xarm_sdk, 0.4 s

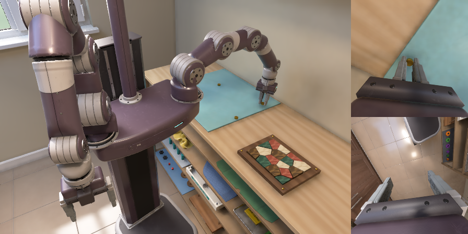R 247 -301 1068, 0 0 -100, 26 96 0, 94. L 101 709 897, 0 0 -100, -96 -27 0, 19. Base. Camera 680 -346 1645, -63 48 -60, 62 78 -2
right.set_servo_cartesian([247.1, -300.5, 1067.5, 179.8, 0.0, 164.7])
right.set_gripper_position(850)
left.set_servo_cartesian([101.4, 708.7, 896.7, -180.0, 0.2, -74.2])
left.set_gripper_position(172)
base.move(0.0, 0.0, 0.0)

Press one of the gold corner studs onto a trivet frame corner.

right.set_servo_cartesian([247.1, -300.8, 1067.4, 179.8, -0.1, 164.7])
left.set_servo_cartesian([101.3, 708.5, 910.5, -180.0, 0.1, -74.2])
left.set_gripper_position(118)
base.move(0.1, 0.0, 0.0)
